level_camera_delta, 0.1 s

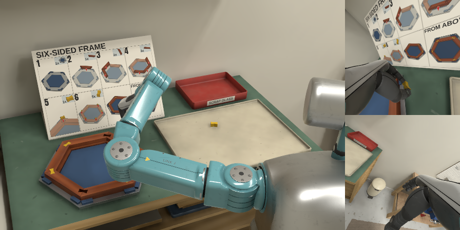R 747 591 1044, 0 100 0, -3 0 100, 96, tips 15 -12 123, 21 106 124, 4 106 125. L -110 824 1172, 8 99 7, 95 -5 -31, 9, tips 15 -31 124, 16 -65 125, 7 -45 63. Base. Camera 891, 1 56 83, 100 -3 0

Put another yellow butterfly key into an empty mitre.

R500500500 L452503487501489500491t501489497i501511497m500500500 B500500500
